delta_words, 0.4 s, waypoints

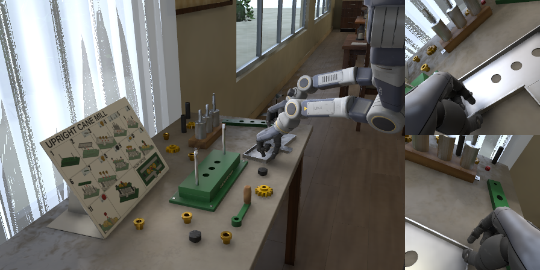R 289 596 1514, -15 97 -21, -81 0 58, 3, tips 15 34 125, 16 60 125, 6 43 74, -10 40 66, -21 39 60. L 227 596 1258, 5 100 7, 81 0 -58, 8, tips 15 -33 124, 14 -69 126, 7 -43 74, -10 -40 66, -21 -39 59. Base. Camera 622, -1 37 93, 100 3 0

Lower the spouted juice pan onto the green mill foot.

R down 9 near 1 tipaway 0 close 3t500505500i501493500m500500500r500500500l501501499 L right 1 down 10 near 1 tipaway 0 close 4t500496500i500500500m500500500r500500500l500500499 B500500500
